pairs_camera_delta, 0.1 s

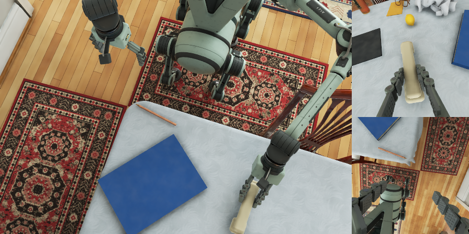R -160 -182 889, 3 25 97, -94 -33 11, 116. L 235 261 948, -26 78 56, -92 -37 9, 33. Camera 1034, 1 -24 -97

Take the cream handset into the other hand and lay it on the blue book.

R: position x=+7 y=+30 z=-13 rotation rx=-1.6 ry=+6.2 rz=+4.1 grip=-40 | L: position x=-15 y=-23 z=-39 rotation rx=-3.0 ry=+3.1 rz=+4.3 grip=-9
